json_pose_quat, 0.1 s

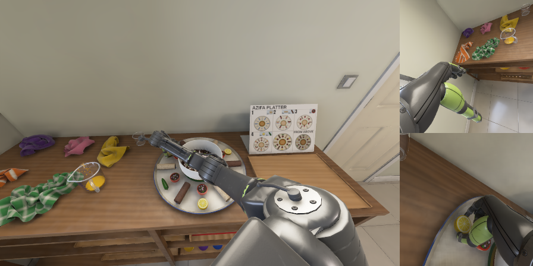R 650 -283 26, 0 -1 -100, 61 -79 1, 26, tips 15 17 124, 15 72 125, 6 45 65, -10 42 58, -22 41 52. L 292 440 468, 0 0 -100, -100 0 0, 96, tips 15 12 123, 21 -106 124, 4 -106 125, -13 -107 122, -28 -104 102. Base. Head -40 37. Camera 89 -54 614, 61 -51 -60, -64 -77 0
{"right": {"position": [0.650, -0.283, 0.026], "rotation": [0.003, 0.946, 0.325, 0.000], "gripper": 0.026, "thumb": [0.015, 0.017, 0.124], "index": [0.015, 0.072, 0.125], "middle": [0.006, 0.045, 0.065], "ring": [-0.010, 0.042, 0.058], "little": [-0.022, 0.041, 0.052]}, "left": {"position": [0.292, 0.440, 0.468], "rotation": [0.001, 0.707, -0.707, 0.000], "gripper": 0.096, "thumb": [0.015, 0.012, 0.123], "index": [0.021, -0.106, 0.124], "middle": [0.004, -0.106, 0.125], "ring": [-0.013, -0.107, 0.122], "little": [-0.028, -0.104, 0.102]}, "base": [0.000, 0.000, 0.000], "head": [-0.697, 0.649]}

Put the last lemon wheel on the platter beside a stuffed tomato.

{"right": {"position": [0.649, -0.283, 0.026], "gripper": 0.011, "thumb": [0.016, 0.024, 0.123], "index": [0.017, 0.064, 0.124], "ring": [-0.010, 0.041, 0.058], "little": [-0.022, 0.042, 0.052]}, "left": {"position": [0.292, 0.441, 0.468]}}
